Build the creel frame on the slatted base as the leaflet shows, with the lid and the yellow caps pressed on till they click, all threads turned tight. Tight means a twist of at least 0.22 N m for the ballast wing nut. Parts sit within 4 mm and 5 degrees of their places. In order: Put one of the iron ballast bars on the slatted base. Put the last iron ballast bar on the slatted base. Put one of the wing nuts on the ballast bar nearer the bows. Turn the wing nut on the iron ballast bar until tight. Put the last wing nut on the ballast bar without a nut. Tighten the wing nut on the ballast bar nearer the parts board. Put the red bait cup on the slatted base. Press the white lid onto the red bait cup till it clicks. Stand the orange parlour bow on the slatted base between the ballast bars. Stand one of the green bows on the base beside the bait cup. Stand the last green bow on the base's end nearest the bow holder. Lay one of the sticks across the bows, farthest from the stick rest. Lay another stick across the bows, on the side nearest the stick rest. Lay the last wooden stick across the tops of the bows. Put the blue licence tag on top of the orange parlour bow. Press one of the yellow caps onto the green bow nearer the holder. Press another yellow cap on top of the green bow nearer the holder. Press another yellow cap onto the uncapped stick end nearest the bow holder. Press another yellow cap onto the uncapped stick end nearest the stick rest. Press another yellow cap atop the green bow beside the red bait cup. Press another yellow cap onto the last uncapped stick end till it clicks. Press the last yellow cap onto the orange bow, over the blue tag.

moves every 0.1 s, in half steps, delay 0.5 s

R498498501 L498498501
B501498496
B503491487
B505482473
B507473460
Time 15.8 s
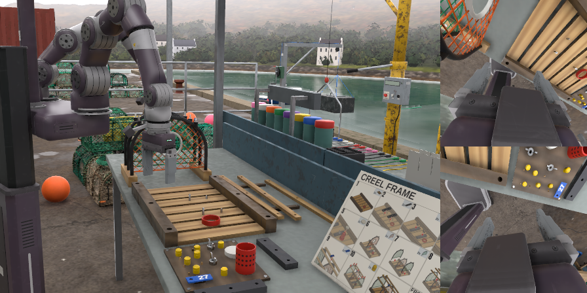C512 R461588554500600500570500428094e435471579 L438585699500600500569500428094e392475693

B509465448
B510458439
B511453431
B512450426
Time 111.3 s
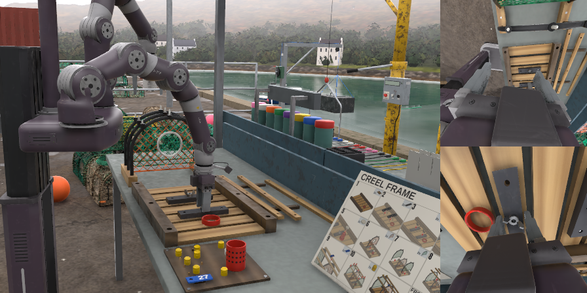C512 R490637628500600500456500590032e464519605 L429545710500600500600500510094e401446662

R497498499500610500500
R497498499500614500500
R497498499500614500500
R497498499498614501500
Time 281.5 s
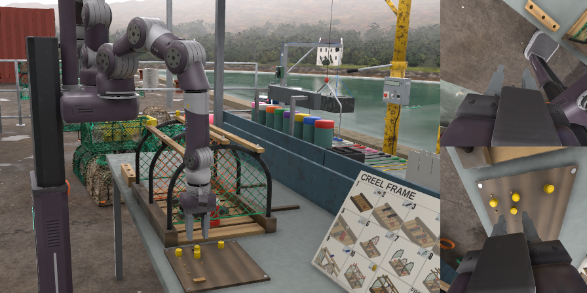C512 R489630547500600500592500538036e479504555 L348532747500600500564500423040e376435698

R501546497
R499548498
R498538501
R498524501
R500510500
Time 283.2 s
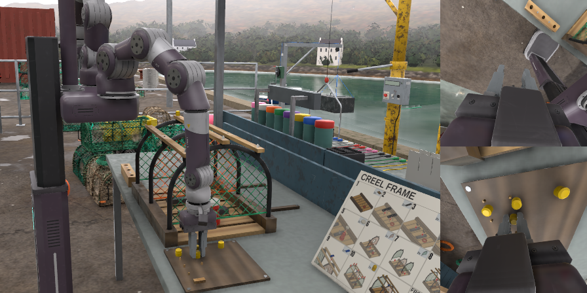C512 R489643546500600500593500537017e479517555 L348532747500600500564500423040e376435698

R499498503
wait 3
R498480501
R503458501
R520440497500504500500
R544432493500512500500
R576434486501524502500
R598440483501536502500
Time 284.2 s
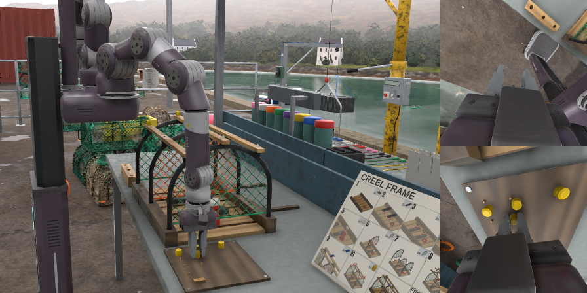C512 R489643546500600500593500537017e479517555 L348532748500600500564500423040e376435698

R606444482500540500500
R609442484500542500500
R604436494500542500500
R597430506499542498500
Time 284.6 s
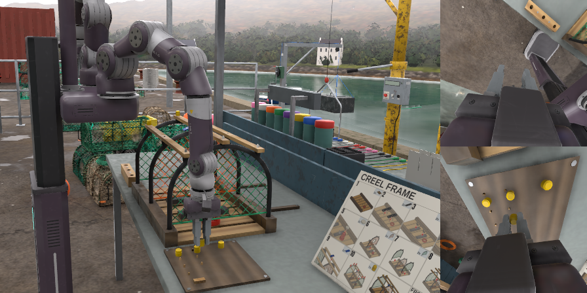C512 R494631545500600499594500534017e480506556 L348532747500600500564500423040e376435698

R586424523499540498500
R579416538502542499500
R565414554502542499500
R553412566500542500500
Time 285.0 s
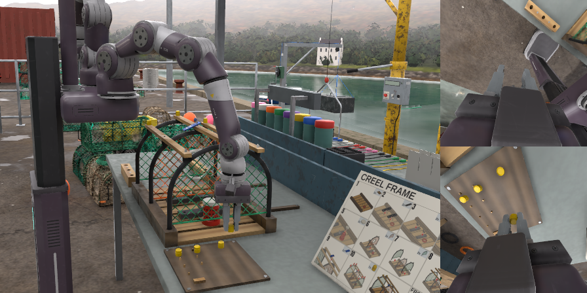C512 R515619542499600500600501506017e486501561 L348532748500600500564500423040e376435698

R536416579500540500500
R521418586500540500500
R501422595502542499500
R483430599503542501500
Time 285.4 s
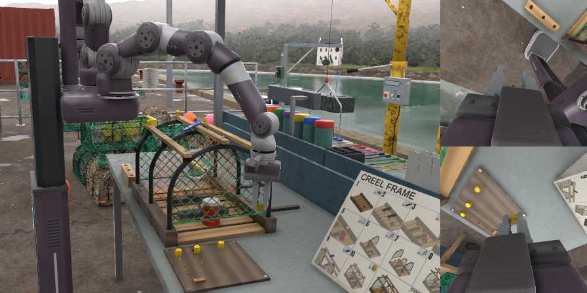C512 R535602546500600500597500475017e491496568 L348532747500600500564500423040e376435698

R471438601501542502500
R463442602501542502500
R461448596503538501500
R464456586503534501500
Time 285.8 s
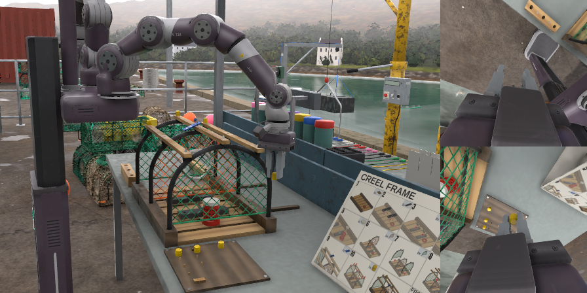C512 R544584562500600499585499447017e493483579 L348532748500600500564500423040e376435698

R472480565501524502500
R481504543501512502500
R491514518
R497512503502502499500
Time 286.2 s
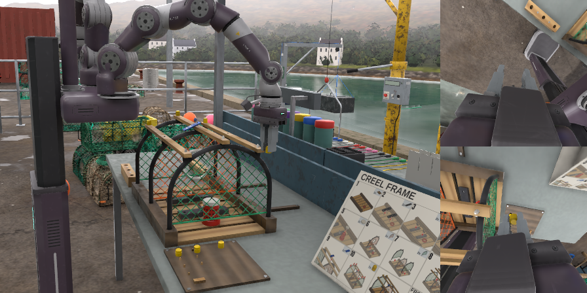C512 R539570583501600499564499423017e487468592 L348532748500600500564500423040e376435698

hold
hold
hold
hold
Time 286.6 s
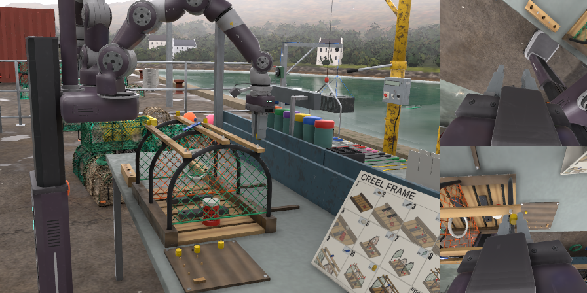C512 R534566598500600499549499413017e483462600 L348533748500600500564500423040e376435698

hold
R498502501
R499506503
R499510503
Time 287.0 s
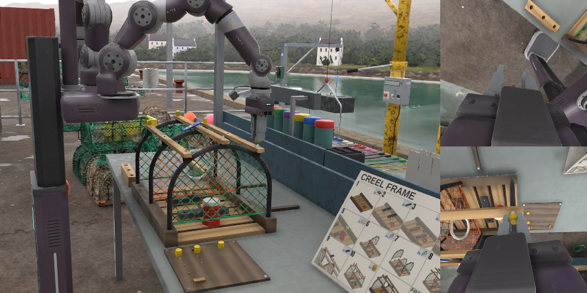C512 R534567598500600500548500412017e483462600 L348532748500600500564500423040e376435698

R500510500
R500510500
R497510499
R497510499
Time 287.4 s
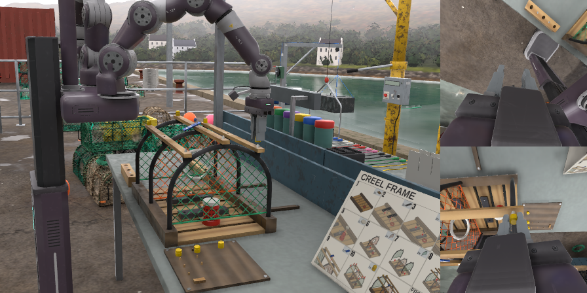C512 R534567599500600500548500412017e483462600 L348532748500600500564500423040e376435698

R497506499
R498502501
hold
hold
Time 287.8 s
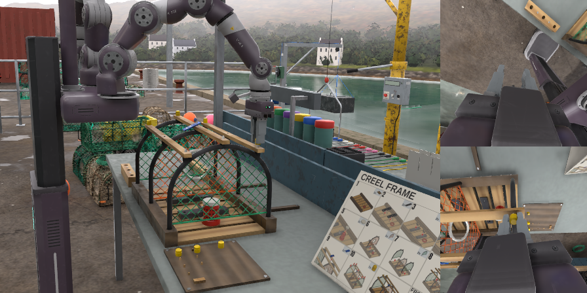C512 R534570599500600500548500412017e485464600 L348532748500600500564500423040e376435698

R499500498
R499506498499498503500
R499512498
R499518498
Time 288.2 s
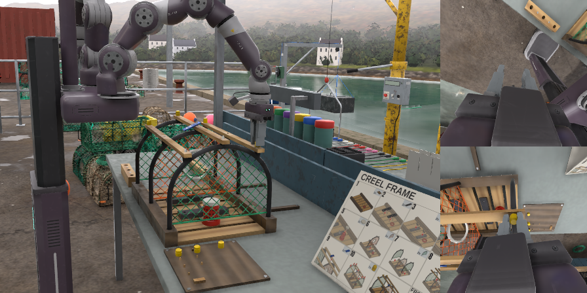C512 R534572599500600500548500412017e485465600 L348532748500600500564500423040e376435698

R499524498
hold
hold
R499516498
R499508498
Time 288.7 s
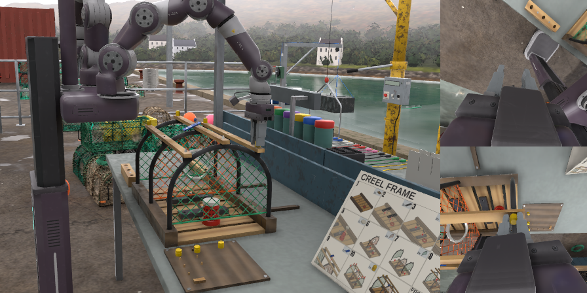C512 R534572599499600500549500413017e486465600 L348533748500600500564500423040e376435698

R499504498
R499500498500500500515
hold
hold
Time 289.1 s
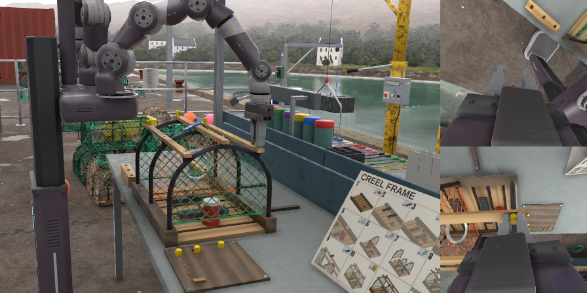C512 R534572599500600500549499413017e486466600 L347533748500600500564500423040e376435698

hold
hold
hold
R500486500
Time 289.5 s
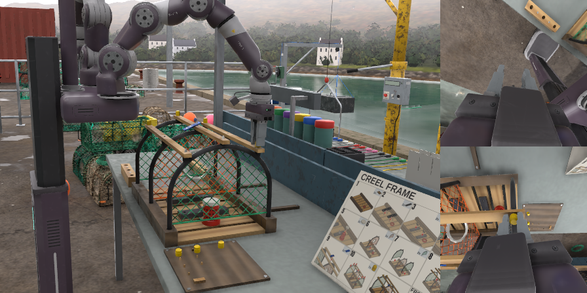C512 R534572599499600500549500413031e485465600 L348533748500600500564500423040e376435698

R500474500
R499472503
R499478503
R498488501500502500500
hold
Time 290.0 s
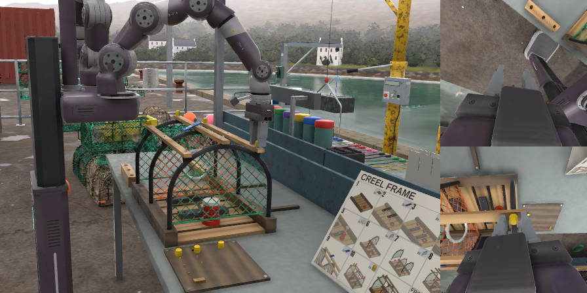C512 R534572599499600500549500413032e485465600 L348532748500600500564500423040e376435698

hold
R499498498502500499468
hold
R498498501500500500500
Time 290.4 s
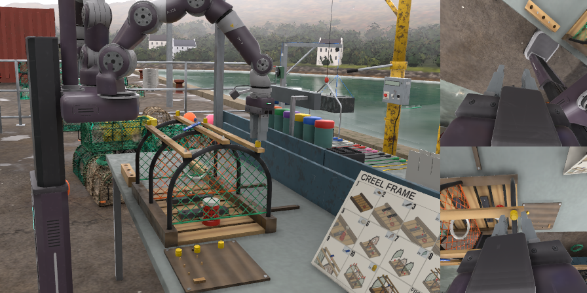C512 R534566599500600500549500413032e484462600 L348532748500600500564500423040e376435698

R498500501
hold
R499506498
R499512498
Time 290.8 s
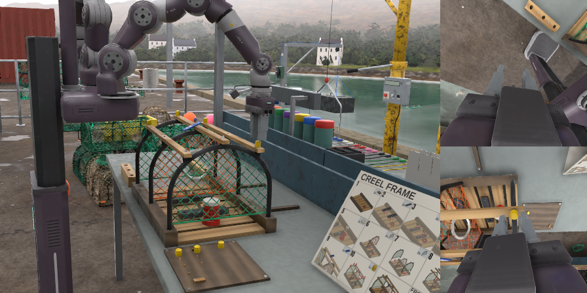C512 R534566599500600500548500412017e483462600 L348532748500600500564500423040e376435698

R498518501
R498522501
R497528499
R497536499
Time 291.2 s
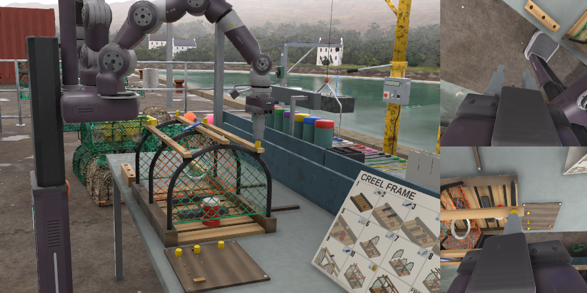C512 R534566599500600500548500412000e483462600 L348532748500600500564500423040e376435698

R497538499
R499534498
R499528498
R499518498
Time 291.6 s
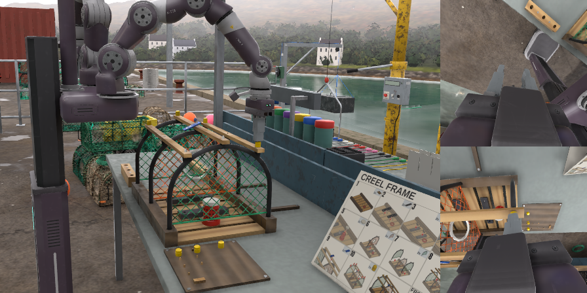C512 R534568599501600500548499412000e484463600 L348533748500600500564500423040e376435698

R499506498
R497496499
R498490501
R498484501
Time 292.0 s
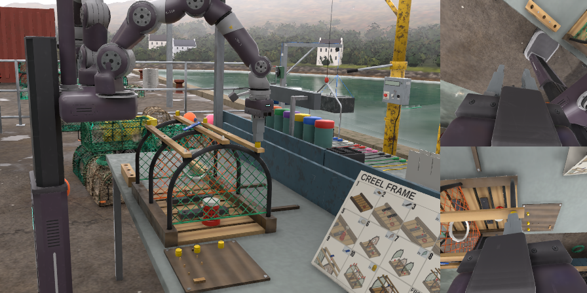C512 R534568599501600500548499412000e485464600 L347533748500600500564500423040e376435698

hold
hold
hold
hold
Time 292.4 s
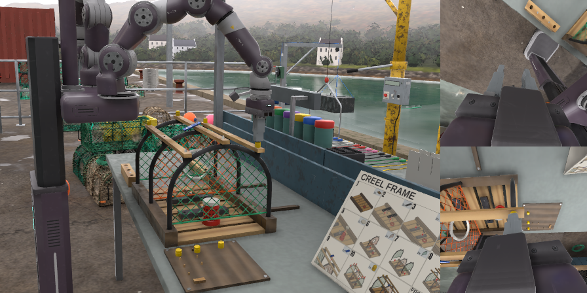C512 R534568599500600500548500412000e484463600 L349532748500600500564500423040e376435698

hold
hold
hold
R497498499
hold
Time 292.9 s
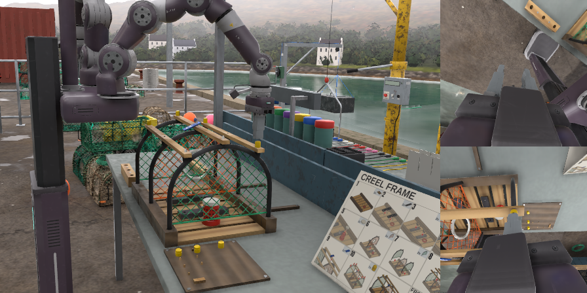C512 R534566599500600500548500412000e483462600 L348532748500600500564500423040e376435698

hold
R499500498
hold
R499496498
R498488501
R500484487500498500536
R504482463502496499500
R511500433503494497500
R514528406502490495500
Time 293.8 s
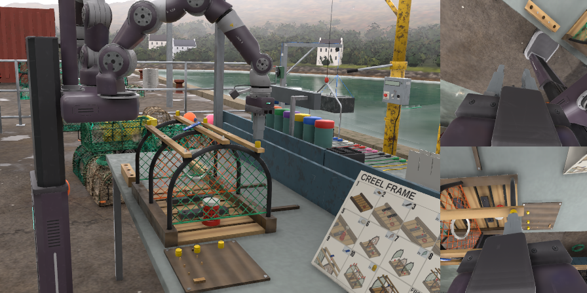C512 R534566599500600500548500412000e483462600 L348532748500600500564500423040e376435698

R515550391502486495500
R514558387502486495500
R506562388504486492500
R494568392504486492500
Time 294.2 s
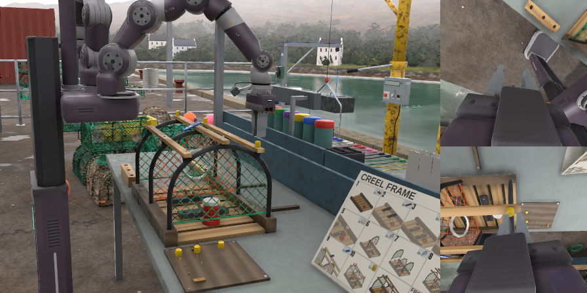C512 R534564595500600500550500413031e482461598 L348533748500600500564500423040e376435698

R476572400502486493500
R460578410502486493500
R444580424504486492500
R432584437504486492500
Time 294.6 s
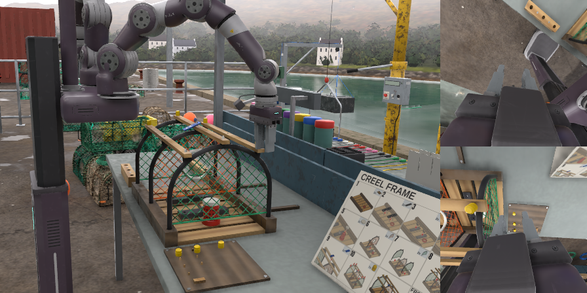C512 R538572574503600503557501418036e486469585 L348532748500600500564500423040e376435698

R419582450502486495500
R410580466502486495500
R401574483504488494500
R394570501504488494500
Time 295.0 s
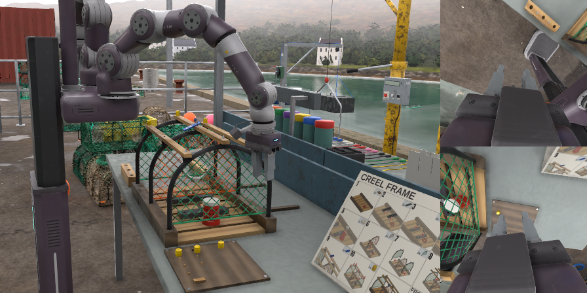C512 R534588552507599507565501424036e487481570 L348532748500600500564500423040e376435698

R391562516502486495500
R389556528503486497500
R395550532503486497500
R407544530503486497500
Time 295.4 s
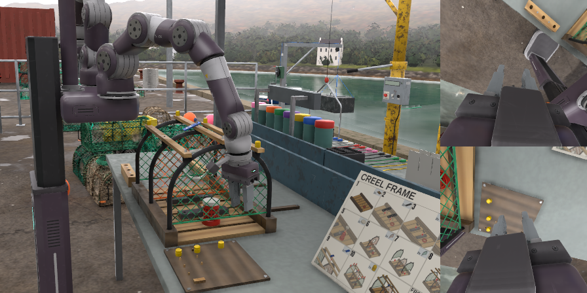C512 R517606541510599512573501432036e481491557 L348532747500600500564500423040e376435698

R424536524504490499500
R445526519504492499500
R469514513
R487506506
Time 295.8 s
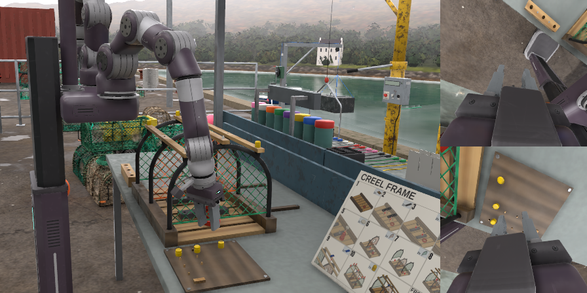C512 R494620543513598517579500439036e470499551 L348532747500600500564500423040e376435698

R497500503
hold
hold
hold
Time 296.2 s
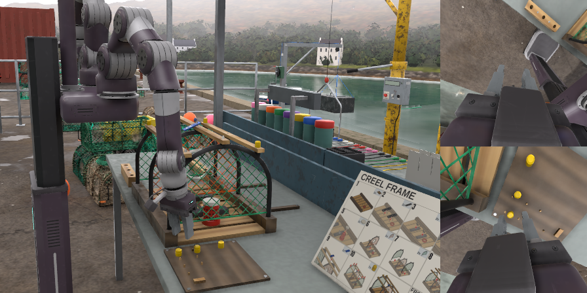C512 R478628548513597520584500445036e460505550 L348532747500600500564500423040e376435698

hold
R501500502
hold
hold
hold
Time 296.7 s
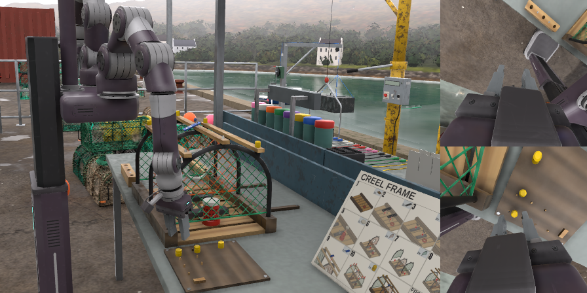C512 R476629549513597520584500446036e459506551 L348532747500600500564500423040e376435698

R500518500
R500536500e496540506 Le500502500
R499546498e494550506 Le500504500
R500546500
R500536500
R500522500
R500510500
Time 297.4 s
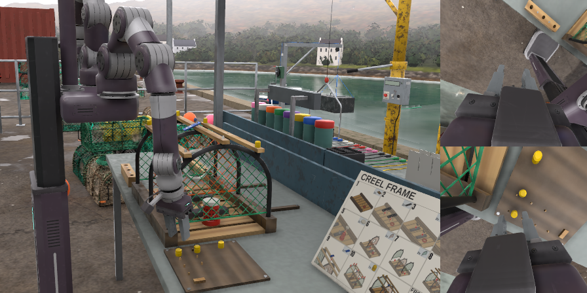C512 R476631549513597521584500446036e459508550 L348532748500600500564500423040e376435698

R500504500498500501464
hold
hold
hold
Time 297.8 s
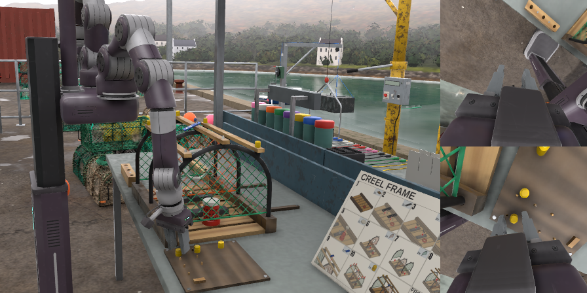C512 R476640549513597521584500446036e458517551 L348532747500600500564500423040e376435698

hold
hold
R501480502
R501456502
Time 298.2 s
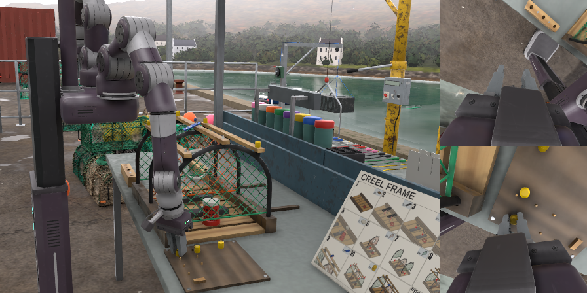C512 R476642549513597520584500446017e459519551 L348532747500600500564500423040e376435698

R501428502
R501406504
R505386507502502499500
R506376511
R506374511503502501500
R506374511503504501500e491384522 Le500502500
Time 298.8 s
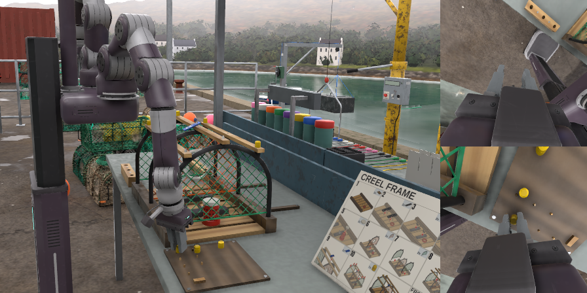C512 R476638549513597520584500446017e458514552 L348532747500600500564500423040e376435698

R505374509503504501500
R507372508503502501500
R507372508503502501500
R508374510503504501500
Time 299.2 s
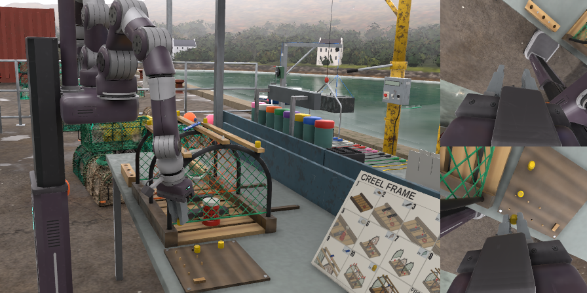C512 R477615550514597519583499445017e457493555 L348532747500600500564500423040e376435698

R512376515
R519382525503502501500
R539406550503504501500
R558436577
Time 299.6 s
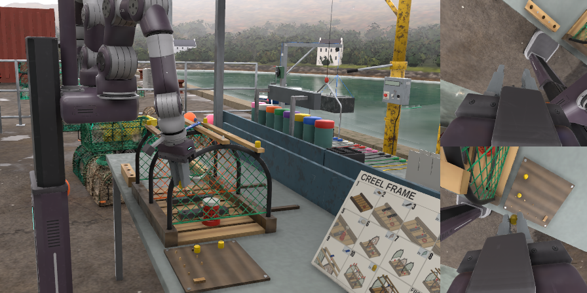C512 R478588551514597519582499443017e453468562 L348532747500600500564500423040e377436698

R573468593502502499500
R576490598502504499500
R575498595502504499500
R569502588
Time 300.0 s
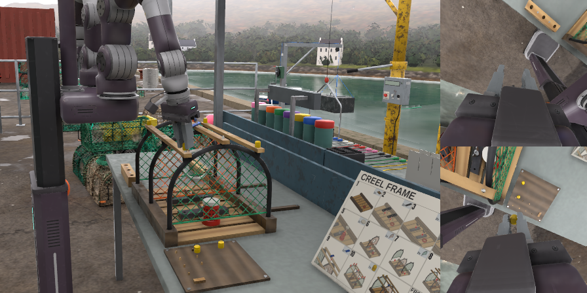C512 R481562555515597519580499441017e446450575 L348532748500600500564500423040e377436698

R550512565501502497500
R531524540
R515522518
R504514505
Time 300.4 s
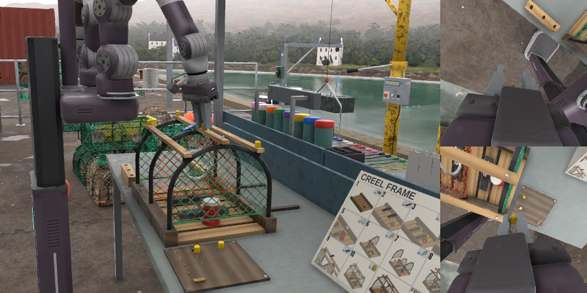C512 R494553573514597518579500438017e448445586 L348533748500600500564500423040e377436698

hold
hold
hold
hold
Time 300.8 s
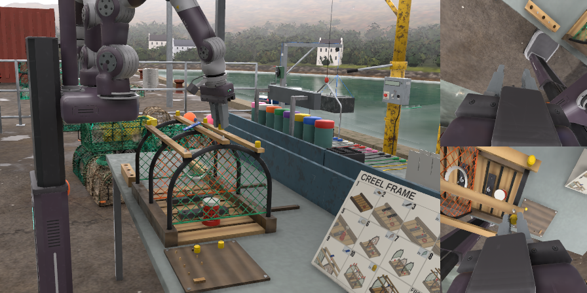C512 R505556587515597518578500437017e455447590 L348533748500600500564500423040e377436698

R503504501501500502500
R503508503
R503510503
R501510502
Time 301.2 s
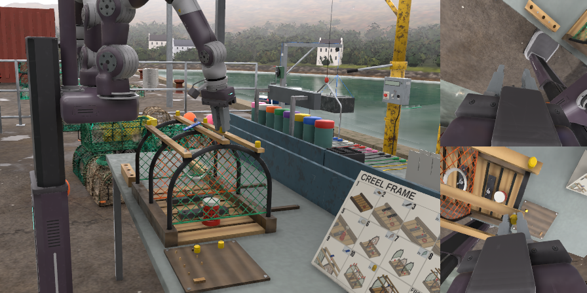C512 R506558588515597518578500437017e456448590 L348532748500600500564500423040e376436698

R500510500
R499510498
R499510498
R498508501
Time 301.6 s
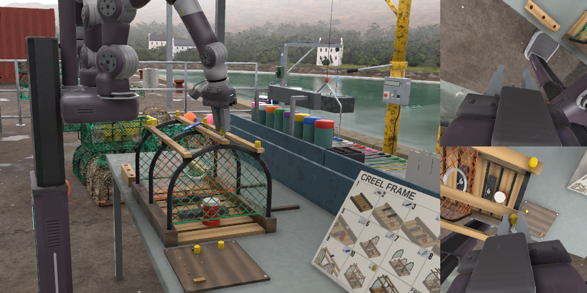C512 R506559588515597519578500437017e457449590 L348532748500600500564500423040e376436698

hold
hold
R500498500
hold
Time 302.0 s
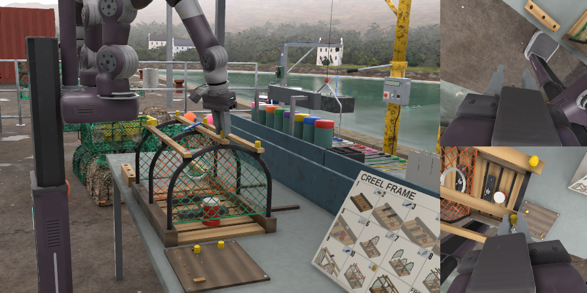C512 R506561588515597519578500437017e458450590 L348532748500600500564500423040e377436698

R499504498500502500500
R499510498
R499512498
R500516500
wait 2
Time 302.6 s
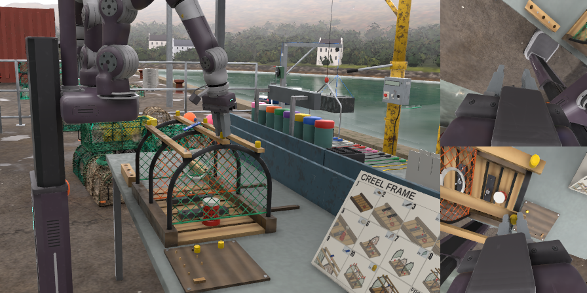C512 R506562588515597519578500437017e459451590 L348532748500600500564500423040e377436698

R500510500
R500504500
R500500500
R500498500500500500515
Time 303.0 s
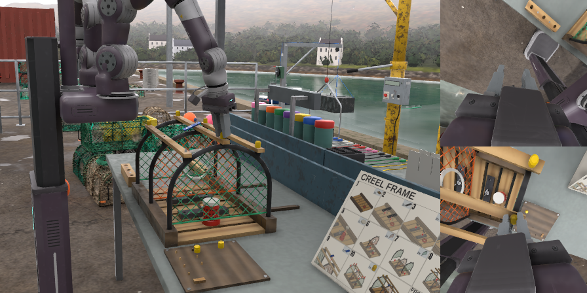C512 R506562588516597519577500436017e459451589 L348533748500600500564500423040e376436698

hold
hold
hold
hold
hold
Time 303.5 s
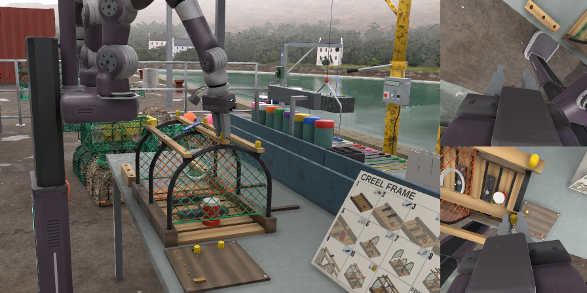C512 R506562588515597519577500437017e459451589 L348533748500600500564500423040e376436698

R500488500497500503500
R498478501494498506500
R498482501487498511500
R498488501482498515500
R500492500480500515500
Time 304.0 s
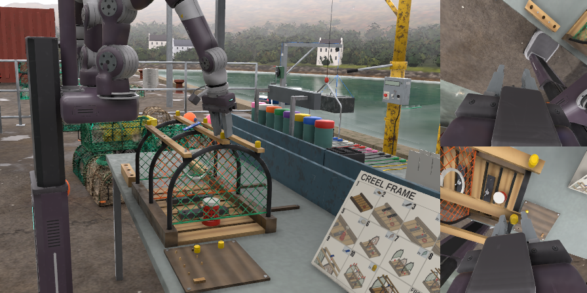C512 R506562588515597519577500436032e459451589 L348532748500600500564500423040e377436698

R501494497483500512500
R499494498488500508500
R499496498492500507500
R498498501495500504500
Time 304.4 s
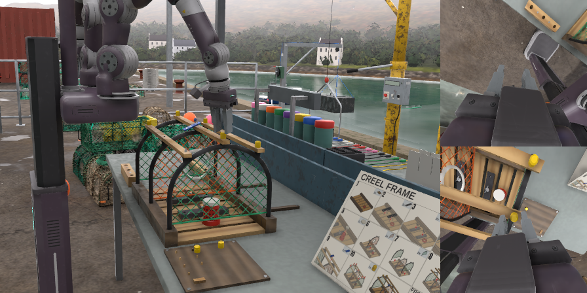C512 R506559588511598514578500437032e459448591 L348532748500600500564500423040e377436698

R498500501
hold
R499500498500500500468
hold
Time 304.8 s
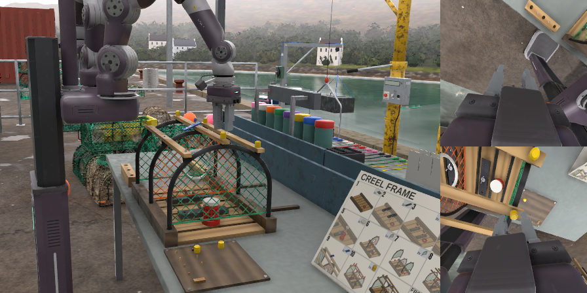C512 R506558588502600502578500437032e461448594 L348532748500600500564500423040e377436698

R500498500
hold
R500500500
R500506500
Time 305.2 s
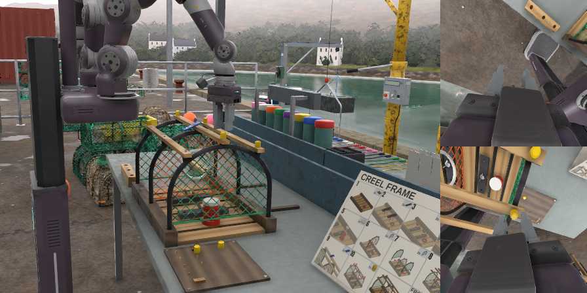C512 R506558588500600499578500437032e461448595 L348532748500600500564500423040e377436698

R498512501
R498518501
R500518500
R500522500
